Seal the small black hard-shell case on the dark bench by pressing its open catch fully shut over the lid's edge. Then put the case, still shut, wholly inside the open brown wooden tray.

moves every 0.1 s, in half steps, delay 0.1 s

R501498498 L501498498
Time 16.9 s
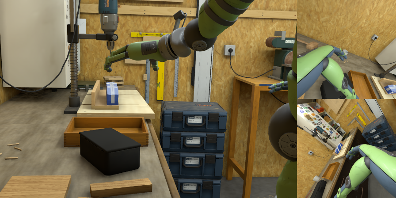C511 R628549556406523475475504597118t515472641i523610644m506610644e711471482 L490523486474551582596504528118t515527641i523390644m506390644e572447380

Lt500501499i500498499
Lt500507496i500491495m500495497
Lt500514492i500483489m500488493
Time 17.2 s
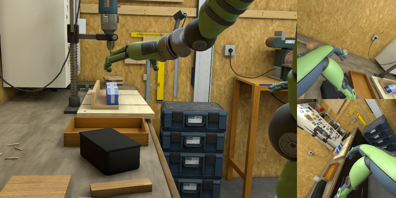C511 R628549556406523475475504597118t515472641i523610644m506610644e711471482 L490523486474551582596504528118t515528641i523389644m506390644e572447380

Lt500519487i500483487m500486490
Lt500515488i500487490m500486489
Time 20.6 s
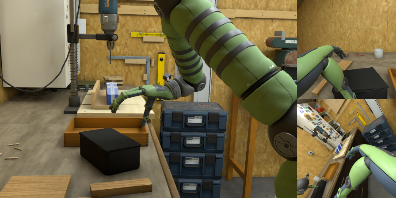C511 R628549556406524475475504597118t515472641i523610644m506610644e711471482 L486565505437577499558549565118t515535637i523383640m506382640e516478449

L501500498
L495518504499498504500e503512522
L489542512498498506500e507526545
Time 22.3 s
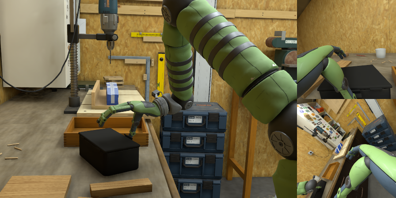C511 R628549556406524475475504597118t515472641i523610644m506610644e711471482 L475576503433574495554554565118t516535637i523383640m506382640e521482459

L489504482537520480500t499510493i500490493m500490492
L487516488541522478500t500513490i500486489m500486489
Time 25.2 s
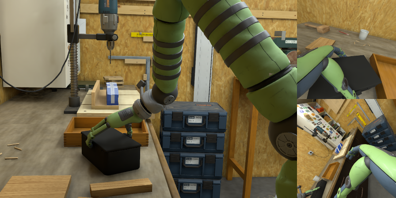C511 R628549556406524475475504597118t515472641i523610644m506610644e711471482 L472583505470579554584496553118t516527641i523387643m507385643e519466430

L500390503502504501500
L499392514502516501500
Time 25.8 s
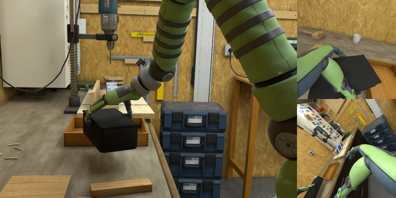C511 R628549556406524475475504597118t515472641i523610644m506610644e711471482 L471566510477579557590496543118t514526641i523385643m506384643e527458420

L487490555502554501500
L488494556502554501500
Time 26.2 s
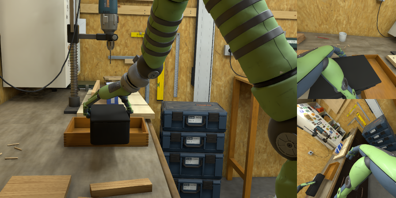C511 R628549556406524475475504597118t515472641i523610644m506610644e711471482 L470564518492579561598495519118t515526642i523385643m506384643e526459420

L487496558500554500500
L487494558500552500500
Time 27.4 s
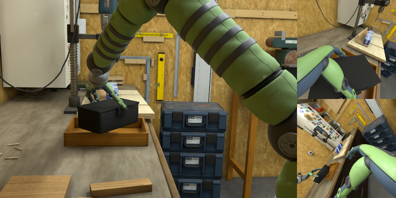C511 R628549556406524475475504597118t515472641i523610644m506610644e711471482 L466564547543579545576496435118t516526642i523385643m506384643e509477435

L491494563500552500500
L491494563500552500500
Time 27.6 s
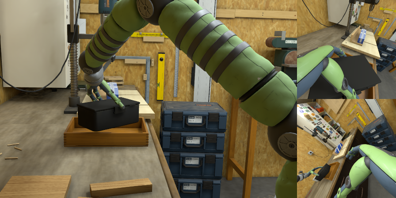C511 R628549556406524475475504597118t515472641i523610644m506610644e711471482 L466565550548579540568495427118t516526642i523385643m506384643e506483440

L490494560502548501500
L493494550502540501500
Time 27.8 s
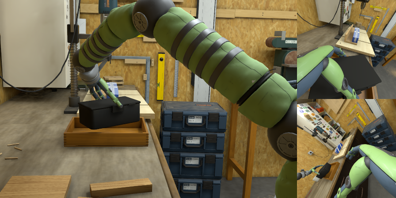C511 R628549556406524475475504597118t515472641i523610644m506610644e711471482 L465565556554579530554495416118t516526642i523385643m506384643e503490446

L496492539502532501500
L498492526502524501500
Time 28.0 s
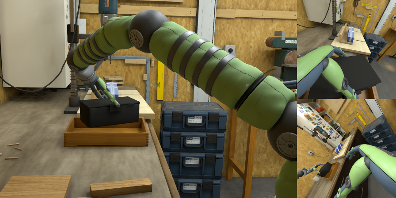C511 R628549556406524475475504597118t515472641i523610644m506610644e711471482 L465565560557579525545495411118t516526642i523385643m506384643e501499452

L500492517502516501500
hold
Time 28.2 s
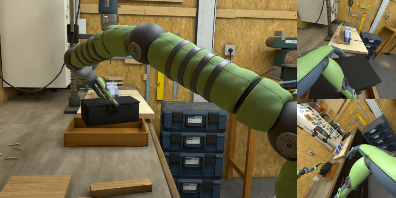C511 R628549556406524475475504597118t515472641i523610644m506610644e711471482 L464565562559579520538495407118t516526642i523385643m506384643e501506457

L502494504
L501494498501502498500t500477505m500516500
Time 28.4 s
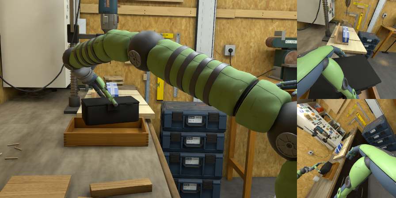C511 R628549556406524475475504597118t515472641i523610644m506610644e711471482 L464565564559579517533495406118t516526642i523385643m506384643e501510459

L501494498
hold
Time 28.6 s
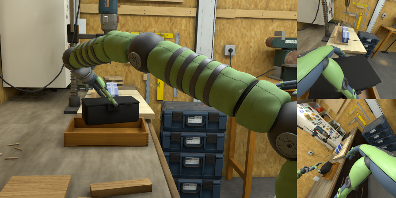C511 R628549556406524475475504597118t515472641i523610644m506610644e711471482 L464565564559579517533496406118t516526642i523385643m506384643e501511460

hold
hold
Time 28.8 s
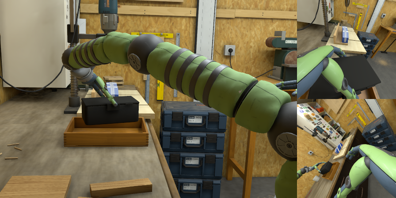C511 R628549556406524475475504597118t515472641i523610644m506610644e711471482 L464565564560578517532495405118t515526642i522385643m506384642e500512460

L502514497
L501536498499500502500
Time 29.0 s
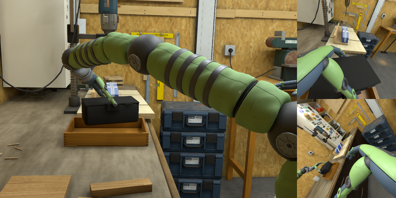C511 R628549556406524475475504597118t515472641i523610644m506610644e711471482 L464565564560578517532495405118t515525642i522385643m506384642e500512460

L501560498
L501572498497500500500
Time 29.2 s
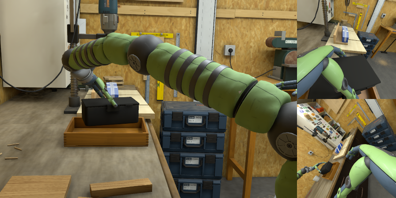C511 R628549556406524475475504597118t515472641i523610644m506610644e711471482 L464567564560578516532495405118t515525642i522386643m506384642e500512460

L501566498497500500500
L501556498
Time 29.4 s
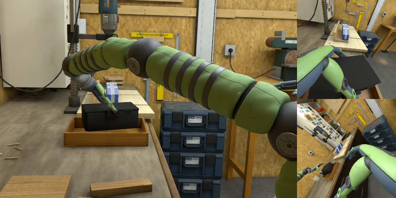C511 R628549556406524475475504597118t515472641i523610644m506610644e711471482 L464572564560579516532495405118t515525642i522386643m506384642e500515461

L501540498
L502528497
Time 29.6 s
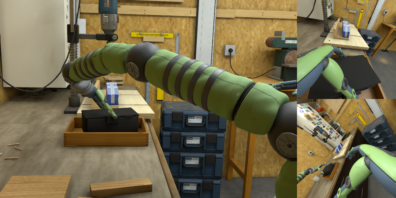C511 R628549556406524475475504597118t515472641i523610644m506610644e711471482 L464578564560579515532494405118t515525642i522386643m506384642e499517461

L502516497
hold
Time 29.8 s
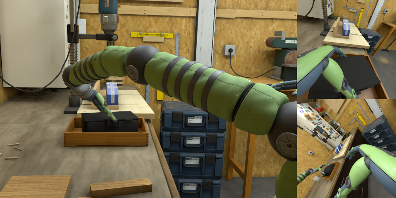C511 R628549556406524475475504597118t515472641i523610644m506610644e711471482 L464580564560579515532494405118t515525642i522386643m506384642e499519461

hold
hold
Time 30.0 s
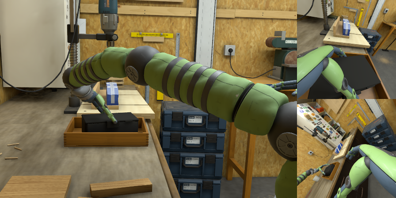C511 R628549556406524475475504597118t515472641i523610644m506610644e711471482 L464582564560579515532494405118t515525642i522386643m506384642e499519461

L501494498
hold
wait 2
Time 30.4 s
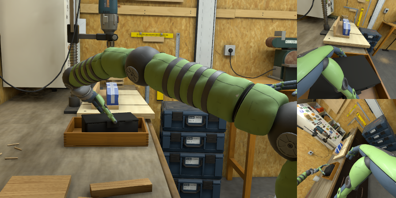C511 R628549556406524475475504597118t515472641i523610644m506610644e711471482 L464582564560579515532494405118t516525642i523386643m506385642e499519462

L504496498t499488504i499516503m501509501
Lt500498501i500503501m500502500
Lt501500500i500499499m500499499
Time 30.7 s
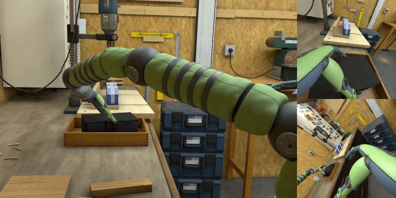C511 R628549556406524475475504597118t515472641i523610644m506610644e711471482 L464582564560579515532494406118t515528641i522387643m506385642e499519462

Lt501498501i500497499m500497499
Lt501499500i500497498m500497498
Lt500501500i500497498m500497498
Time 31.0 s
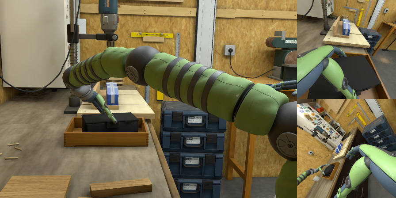C511 R628549556406524475475504597118t515472641i523610644m506610644e711471482 L464582564560579515532494405118t516529640i523384642m506383642e499519461

Lt500509495i500495496m500495496
Li500498498m500498498
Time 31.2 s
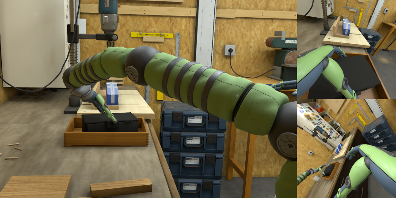C511 R628549556406524475475504597118t515472641i523610644m506610644e711471482 L464582564560579515532494405118t516529640i523383641m506382640e499519461

Lt500505497i500501500m500501500
L502498497t499500500m500504502
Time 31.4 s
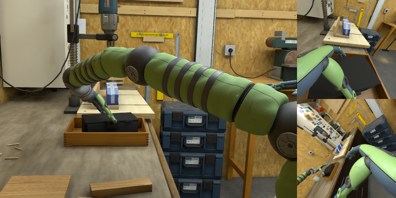C511 R628549556406524475475504597118t515472641i523610644m506610644e711471482 L464582564560579515532494405118t515536637i523380639m506379638e499519461

Lt500499501
Lt500498501i501501501
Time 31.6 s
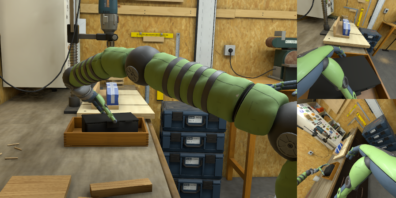C511 R628549556406524475475504597118t515472641i523610644m506610644e711471482 L464582564560579515532494405118t515537636i523381639m506380639e499519461

hold
hold
hold
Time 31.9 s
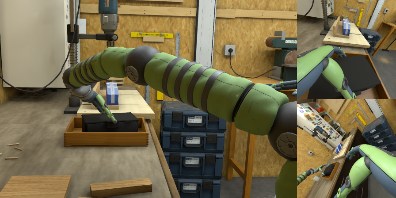C511 R628549556406524475475504597118t515472641i523610644m506610644e711471482 L464582564560579515532494405118t515535637i523383640m506383640e499519461

hold
L500490497t500506497i500494496m500494496
L495476496t500511493i500489492m500489492
L488456493
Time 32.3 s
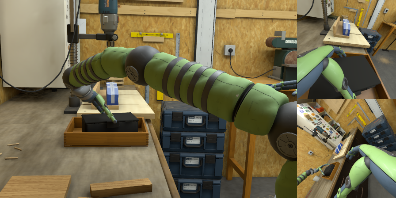C511 R628549556406524475475504597118t515472641i523610644m506610644e711471482 L464581564560579515532494405118t515538636i524379638m506379638e499519461

L482432491
L482412484t500502498
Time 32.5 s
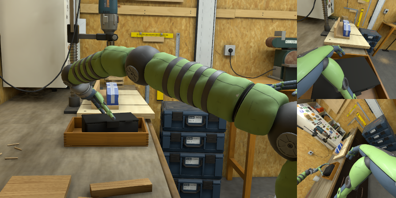C511 R628549556406524475475504597118t515472641i523610644m506610644e711471482 L463578564560579515532494405118t515545631i524373633m506372632e499519461

L493400470
L509398454t500500499
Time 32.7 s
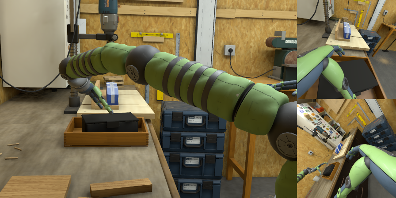C511 R628549556406524475475504597118t515472641i523610644m506610644e711471482 L461572563560579515532494406118t515546630i524372632m506372632e499519462

L527408440
L538422436
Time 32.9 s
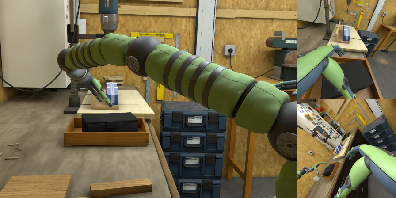C511 R628549556406524475475504597118t515472641i523610644m506610644e711471482 L461564560560579515532494406118t515546629i524372632m506372632e499513459

L539440442
L532458457
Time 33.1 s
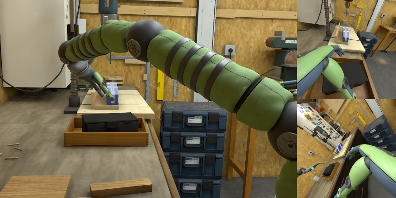C511 R628549556406524475475504597118t515472641i523610644m506610644e711471482 L464558555560579515532494406118t515546629i524372632m506372632e500503453

L520476473
L511488486
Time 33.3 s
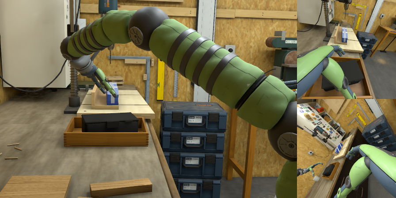C511 R628549556406524475475504597118t515472641i523610644m506610644e711471482 L466556552560579515532494406118t515546629i524372632m506372632e501496449

hold
hold
